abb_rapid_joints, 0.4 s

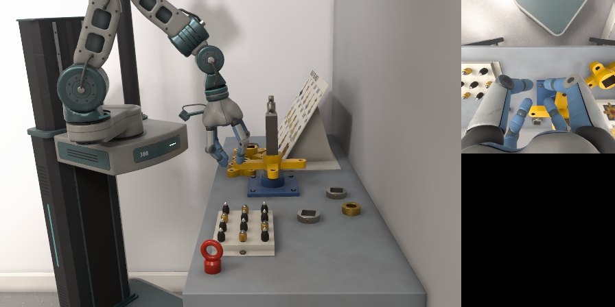R joints 63 -110 14 127 3 30 -33, 384 100 114, 14 9 -99, 19 97 12, 36, tips 0 -26 158, 29 0 157, 0 29 157, -30 0 157. Torso joints 574. Base. Camera 1111 -841 482, -59 76 -29, 80 60 -4
MoveAbsJ [63.2,-110.4,14.2,126.7,2.7,29.6,-32.9], vmax, fine, tool0;
g_MoveTo 36.3;
Set_thumb [0.0,-26.1,157.8];
Set_index [28.8,0.0,157.4];
Set_middle [0.0,29.2,157.4];
Set_ring [-29.9,0.0,157.3];
Set_torso [573.7];
Set_base [0.0,0.0,0.0];

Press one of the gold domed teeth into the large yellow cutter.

MoveAbsJ [61.7,-90.2,23.9,116.0,-0.2,37.9,-49.9], vmax, fine, tool0;
g_MoveTo 16.3;
Set_thumb [0.0,-15.6,154.8];
Set_index [13.7,0.0,153.4];
Set_middle [0.0,14.2,153.4];
Set_ring [-14.2,0.0,153.3];
Set_base [0.2,0.0,0.0];
